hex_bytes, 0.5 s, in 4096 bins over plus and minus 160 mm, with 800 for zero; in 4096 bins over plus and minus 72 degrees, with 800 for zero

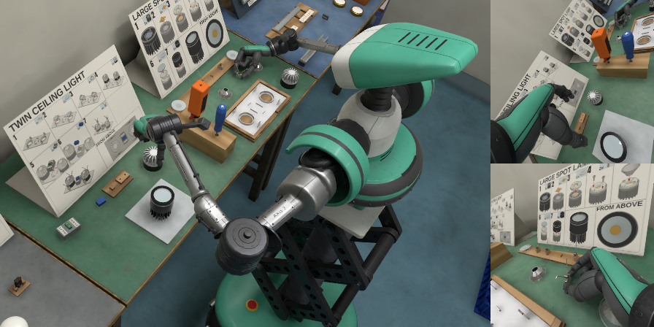R 231 1366 1532, -37 63 -68, -92 -13 38, 7, tips 16 30 124, 16 59 126, 6 44 68, -10 41 60, -22 40 55. L -26 1162 975, -1 100 1, 33 1 -95, 83, tips 15 2 125, 24 -95 125, 7 -96 125, -10 -41 66, -21 -39 59. Base. Camera 1384, 14 77 63, 98 -18 0

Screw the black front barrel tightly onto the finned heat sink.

7E37FE816800800800FFF80080080080080080080080080080080080080080080080080080080080080023A800800800800800800800800800800800800800800800800800800
